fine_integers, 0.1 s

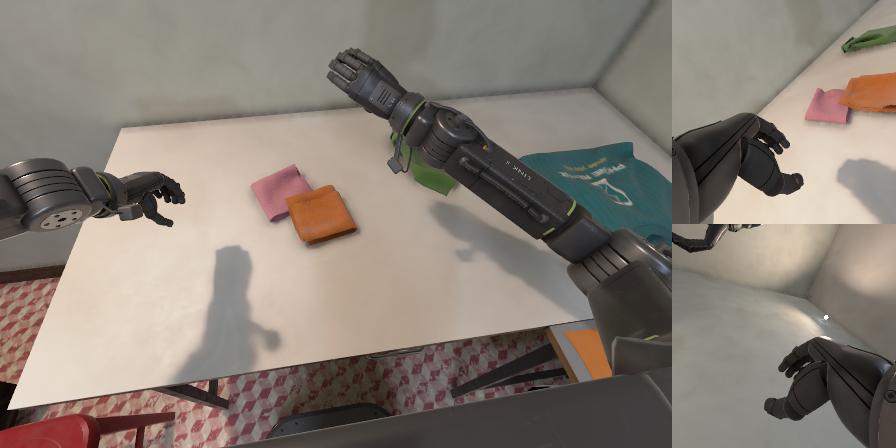R 626 -101 1108, 93 30 -21, -9 73 68, 38, tips 13 14 104, 17 64 105, 3 65 105, -11 65 102, -23 67 91. L 516 232 952, 4 -16 -99, -96 26 -8, 36, tips 13 -15 104, 17 -64 106, 3 -63 105, -11 -63 102, -23 -66 92. Base. Head -9 54. Camera 126 -10 1398, 57 -9 -81, -15 -99 0
62575,-10107,110830,4103,18055,7686,3753,1286,1410,10436,1747,6391,10518,339,6454,10513,-1070,6503,10241,-2322,6655,9147,51623,23239,95186,18583,-24471,2339,3606,1289,-1482,10425,1735,-6369,10560,341,-6326,10514,-1063,-6337,10188,-2280,-6565,9198,0,0,0,-1509,9480

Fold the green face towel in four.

65940,-15975,108052,7178,19443,6245,3755,1299,1416,10438,1800,6417,10490,371,6533,10497,-1067,6504,10238,-2407,6608,9209,51596,23233,95190,18582,-24469,2336,3634,1224,-1451,10375,1691,-6411,10502,345,-6412,10532,-1076,-6329,10179,-2305,-6503,9125,-2,0,0,-1500,9480
